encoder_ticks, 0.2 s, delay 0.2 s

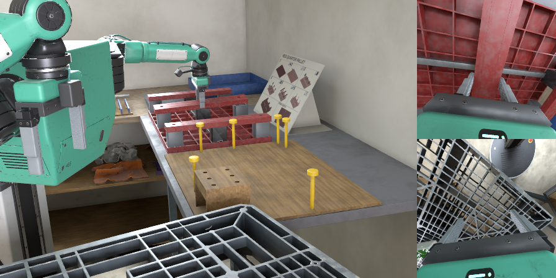R joints 124 85 -86 132 -61 114 -126, 326 -385 337, 0 0 -100, 0 100 0, 110. L joints 86 118 -95 72 87 -79 -14, 136 917 109, -5 13 -99, -50 86 14, 56. Torso joints 642. Base. Camera 768 -1018 576, -29 91 -29, 96 29 -4
3455,3010,1065,3555,1357,3348,620,110,3029,3386,968,2872,3035,1145,1885,56,642,0,0,2048

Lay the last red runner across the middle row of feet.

3455,3010,1065,3555,1357,3348,620,110,3026,3365,960,2847,3041,1141,1879,46,642,0,0,2048
